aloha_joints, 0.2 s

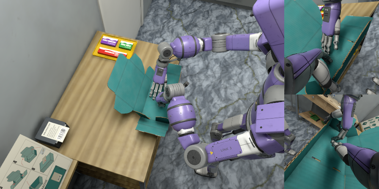R joints 56 26 -45 74 69 -79 -59, 484 -115 866, -3 -15 -99, 7 99 -15, 29, tips 55 104 75, 27 143 97, 4 153 102, -18 145 98. L joints 57 23 -61 100 39 -89 38, 414 26 893, -34 14 -93, -86 35 37, 77, tips 15 0 124, 23 -92 125, 6 -93 125, -10 -40 66. Torso joints 510. Base. Camera 379 555 1994, 15 -45 -88, -96 -29 -2
[0.991, 0.399, -1.057, 1.745, 0.676, -1.559, 0.663, 0.81, 0.015, 0.000, 0.124, 0.023, -0.092, 0.125, 0.006, -0.093, 0.125, -0.010, -0.040, 0.066, 0.977, 0.455, -0.778, 1.284, 1.212, -1.370, -1.027, 0.31, 0.055, 0.104, 0.075, 0.027, 0.143, 0.097, 0.004, 0.153, 0.102, -0.018, 0.145, 0.098, 0.510, 0.000, 0.000, 0.000]

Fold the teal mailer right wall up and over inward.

[0.991, 0.397, -1.062, 1.735, 0.675, -1.559, 0.660, 0.75, 0.014, -0.006, 0.125, 0.023, -0.092, 0.125, 0.006, -0.093, 0.125, -0.009, -0.040, 0.066, 0.995, 0.440, -0.817, 1.259, 1.156, -1.391, -0.991, 0.15, 0.055, 0.104, 0.075, 0.027, 0.143, 0.097, 0.003, 0.128, 0.123, -0.018, 0.145, 0.098, 0.509, 0.000, 0.000, 0.000]
